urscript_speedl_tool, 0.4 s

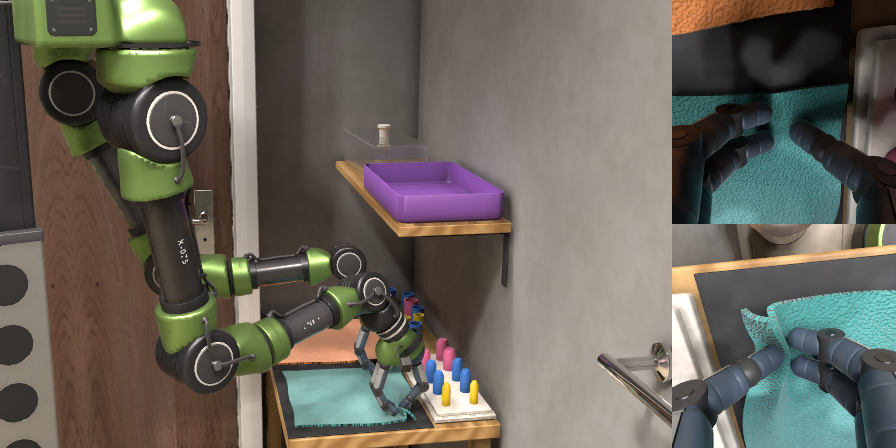R 119 720 1488, 0 100 0, -99 0 -16, 3, tips 0 -9 141, 12 11 143, -12 12 144. L 94 719 1668, 0 100 0, 100 0 -4, 11, tips 0 13 143, 12 -17 145, -12 -14 145. Base. Camera 1480, 0 24 97, 100 0 0

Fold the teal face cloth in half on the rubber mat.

speedl(in_tool([0.000, 0.000, 0.000, 0.00, 0.00, 0.00]), a=5) # right
rq_move(255) # right
set_thumb([0.000, 0.007, 0.003]) # right
set_index([0.000, -0.007, 0.003]) # right
set_middle([0.000, -0.005, 0.003]) # right
speedl(in_tool([0.000, 0.000, 0.000, 0.00, 0.00, 0.00]), a=5) # left
rq_move(255) # left
set_thumb([0.000, -0.033, -0.011]) # left
set_index([0.000, 0.028, -0.008]) # left
set_middle([0.000, 0.025, -0.008]) # left
set_base([0.000, 0.000, 0.000])
